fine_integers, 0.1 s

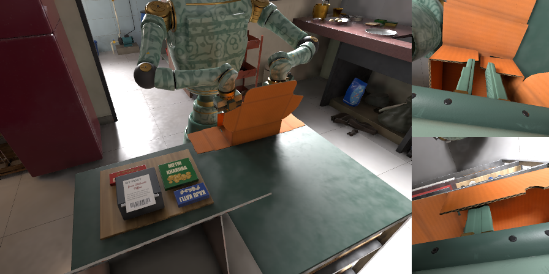R 381 -59 863, -3 13 -99, 2 99 13, 0. L 443 116 889, 2 1 -100, 100 -4 2, 19. Base. Camera 1114 -472 1412, -73 30 -61, 39 92 -2
38125,-5932,86275,-298,-31060,-2073,0,44260,11561,88930,22567,21731,316,1940,0,0,0

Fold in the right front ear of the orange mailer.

39276,-7050,87538,-272,-31016,-2103,19,44283,11735,87815,22524,21851,289,2000,3,4,1
